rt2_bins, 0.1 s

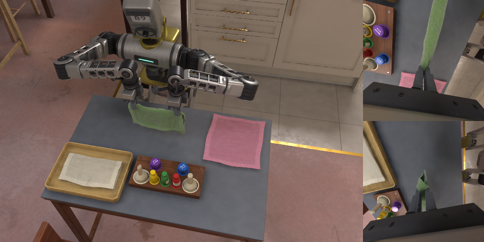R 319 24 180, 2 0 -100, -99 -11 -2, 10. L 300 215 180, 2 0 -100, -99 -10 -2, 5. Base. Camera 1197 575 1300, -59 -23 -77, -32 95 -3

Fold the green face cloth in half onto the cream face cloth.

0 131 117 129 128 127 128 237 131 117 129 128 124 128 245 128 128 128
